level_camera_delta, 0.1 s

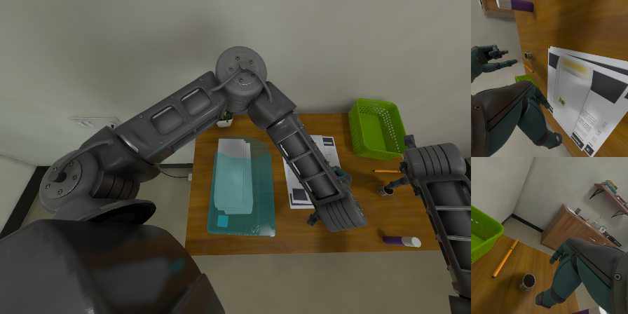R 548 499 118, 9 100 -3, 97 -9 -24, 46, tips 15 5 125, 15 88 126, 6 44 74, -10 40 66. L 287 507 190, -17 51 84, -94 -34 2, 37, tips 15 -11 124, 15 -83 125, 6 -43 74, -10 -40 66. Base. Camera 598, 0 91 42, 100 0 0

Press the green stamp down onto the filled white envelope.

done
